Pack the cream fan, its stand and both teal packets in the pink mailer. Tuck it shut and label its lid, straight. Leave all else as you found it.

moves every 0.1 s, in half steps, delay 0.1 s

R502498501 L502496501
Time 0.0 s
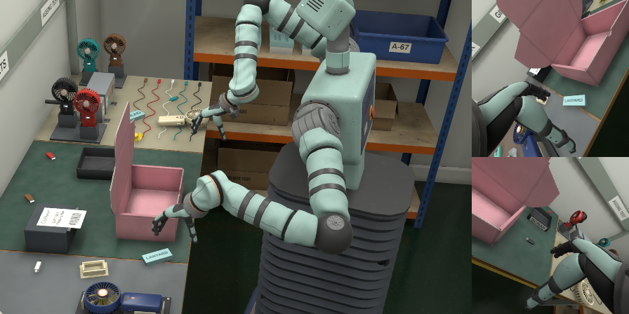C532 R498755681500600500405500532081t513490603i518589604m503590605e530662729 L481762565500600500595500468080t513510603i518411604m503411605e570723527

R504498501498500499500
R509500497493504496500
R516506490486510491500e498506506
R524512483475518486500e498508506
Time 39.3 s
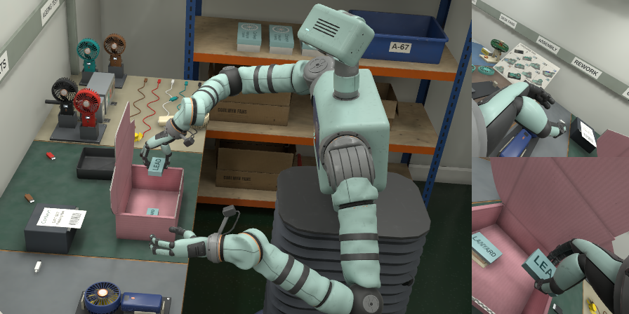C532 R461759640500600500400500503035t513514604i518562606m503562605e513721709 L476736533434521572573500568040t513487604i518434605m503435605e589757508

R501496503
Ri499492498
hold
hold
R501498504
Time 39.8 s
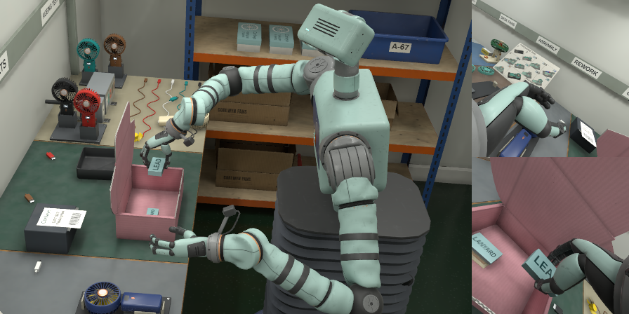C532 R461759640500600500400500503035t513514604i517562605m503562605e513721709 L476736533434521572573500568040t513487604i518434605m503435605e589757508

hold
hold
hold
R504530501
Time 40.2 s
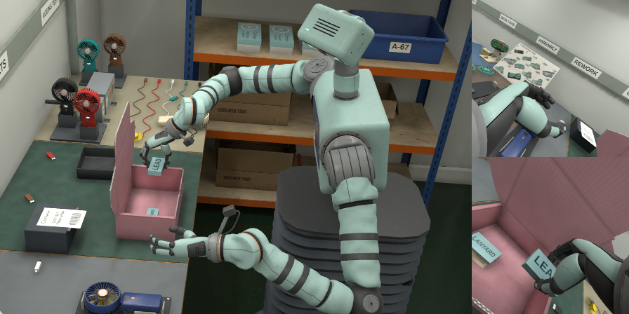C532 R461760640500600500400500504035t513514604i517562605m503562605e513721709 L476736533434521572573500568040t513487604i518434605m503435605e589757508

R503564503
R501576504
R501574503
R502572501
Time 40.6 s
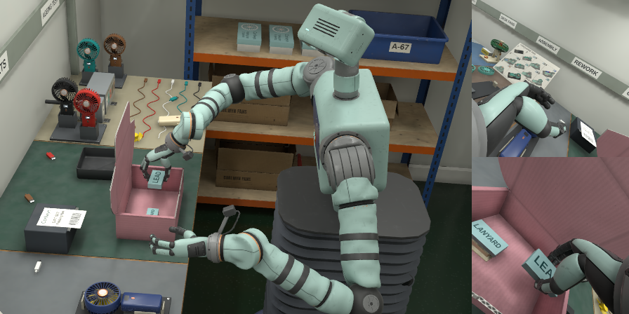C532 R461777640500600500400500504035t513514604i517562605m503562605e516730708 L476736533434521572573500568040t513487604i518434605m503435605e589757508

R504566501e511526493
R504550501
R501532503t500508499i500494499m501496499
R501516503t500503500i500498500m500499500
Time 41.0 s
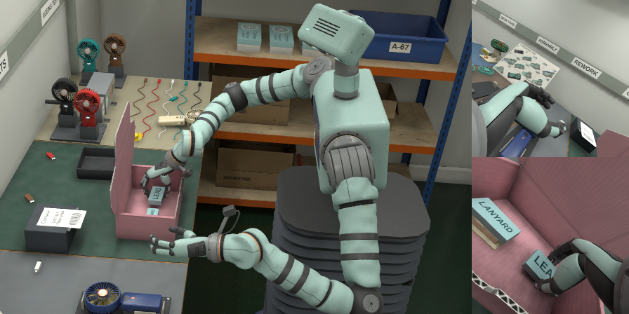C532 R461787640500600500400500504035t513514604i517562605m504562605e518735706 L476736533434521572573500568040t513487604i518434605m503435605e589757509

Rt500499500i500501500m500501500
Rt500499500i500502500m500502500
Rt500499500i500502500m500502500
Rt500498500i500502500m500503500
Rt500495500i500506500m500507500
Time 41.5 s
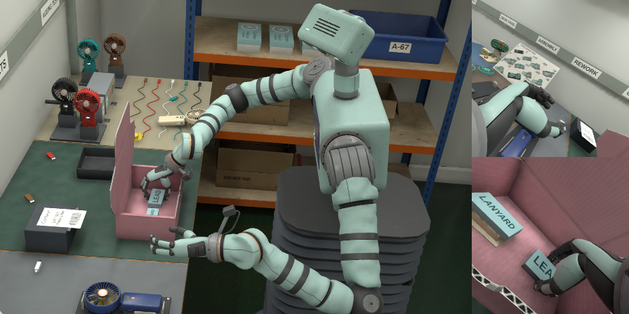C532 R461788640500600500400500504040t513512605i518564605m504564605e519735706 L476736533434521572573500568040t513487604i518434605m503435605e589757509

Rt500493500i500509500m500509500
Rt500495500
hold
hold
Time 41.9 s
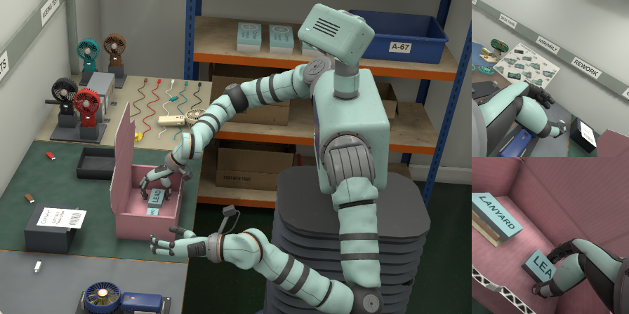C532 R461788640500600500400500504055t513506605i518573605m504573605e519735706 L476736533434521572573500568040t513487604i518434605m503435605e589757509

hold
hold
R501456503
R501414503
R504398501
